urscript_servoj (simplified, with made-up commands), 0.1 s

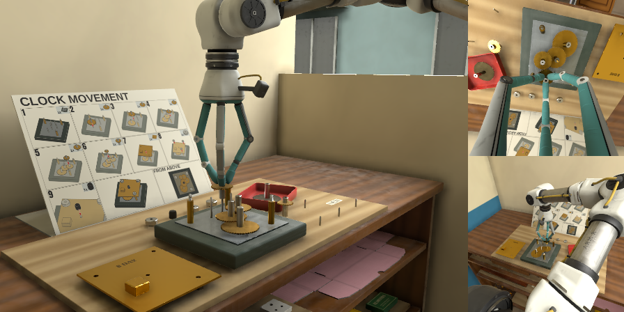R joints 124 21 -113 103 112 -73 4, 588 -16 115, 0 0 -100, 35 94 0, 7, tips 0 -10 199, 9 5 199, -10 5 199. Torso joints 256. Base. Camera 31 577 320, 65 -73 -20, -75 -67 0
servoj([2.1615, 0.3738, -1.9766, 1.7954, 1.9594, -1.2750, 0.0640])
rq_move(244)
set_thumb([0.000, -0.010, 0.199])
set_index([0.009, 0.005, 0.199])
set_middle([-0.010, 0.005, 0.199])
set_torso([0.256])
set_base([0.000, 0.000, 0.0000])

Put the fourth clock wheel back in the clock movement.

servoj([2.1519, 0.3728, -1.9831, 1.7997, 1.9474, -1.2645, 0.0691])
rq_move(255)
set_thumb([0.000, -0.004, 0.197])
set_index([0.001, 0.000, 0.196])
set_middle([-0.002, -0.001, 0.196])
set_base([0.000, 0.000, 0.0002])
